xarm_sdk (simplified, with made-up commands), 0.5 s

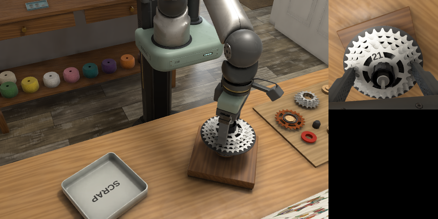R 645 -123 128, 0 0 -100, 62 -78 0, 92. Base. Camera 1123 -512 711, -68 30 -66, 41 91 0
arm.set_servo_cartesian([645.3, -122.7, 127.9, -179.9, -0.2, 38.4])
arm.set_gripper_position(708)
base.move(0.0, 0.0, 0.0)

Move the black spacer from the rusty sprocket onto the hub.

arm.set_servo_cartesian([645.3, -122.8, 164.4, -179.8, -0.1, 35.6])
